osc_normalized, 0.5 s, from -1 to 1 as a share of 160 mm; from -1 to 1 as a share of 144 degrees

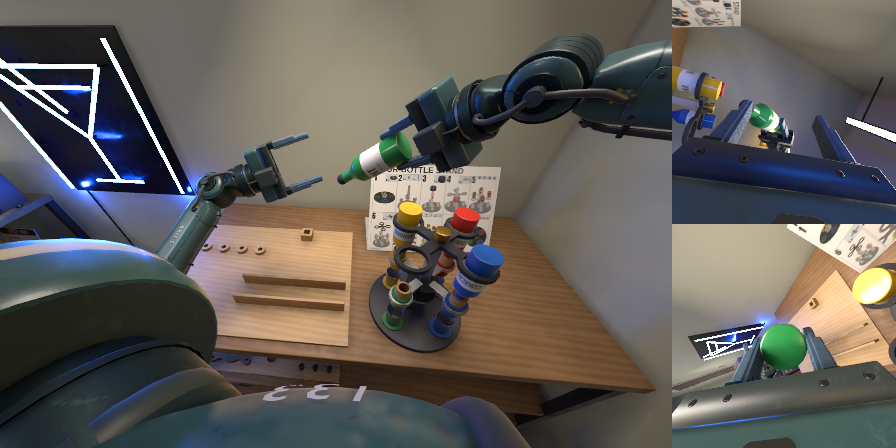R 497 144 440, 35 73 -59, 2 -63 -78, 51. L 471 318 394, 68 -70 23, 0 32 95, 82. Base. Head 30 40. Camera 104 42 596, 66 38 -64, 50 -87 0

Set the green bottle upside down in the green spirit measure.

[-0.325, -0.452, -0.091, -0.304, -0.024, 0.031, 0.23, -0.077, 0.107, -0.036, 0.000, 0.000, 0.000, -0.49, 0.000, 0.000, 0.000, 0.000, 0.000]
